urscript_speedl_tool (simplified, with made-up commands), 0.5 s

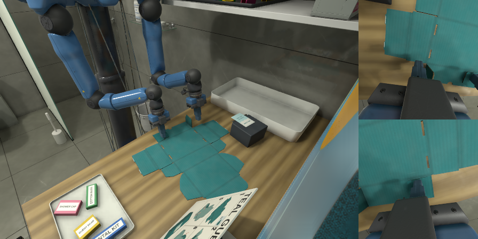R -86 644 694, 14 97 -22, -84 0 -54, 0. L 99 606 786, 15 97 -20, -84 1 -54, 0. Base. Camera 668, 0 62 79, 100 0 0

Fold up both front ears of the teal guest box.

right: speedl(in_tool([0.015, 0.031, -0.052, 0.00, 0.00, 0.00]), a=5)
right: rq_move(255)
left: speedl(in_tool([0.186, -0.057, 0.089, 0.14, 0.00, 0.04]), a=5)
left: rq_move(255)
set_base([0.000, 0.000, 0.000])
